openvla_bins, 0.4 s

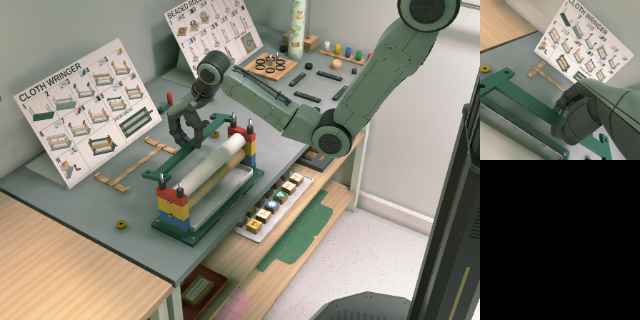R -138 -51 1657, 17 83 53, -82 -18 55, 22, tips 19 35 148, 31 75 150, 8 76 150, -13 51 68. Base. Camera 1119, 0 -79 -62

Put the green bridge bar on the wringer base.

147 97 64 136 117 139 17 128 128 128 128 128 128 128 128 128 128 128 128 128 128 128
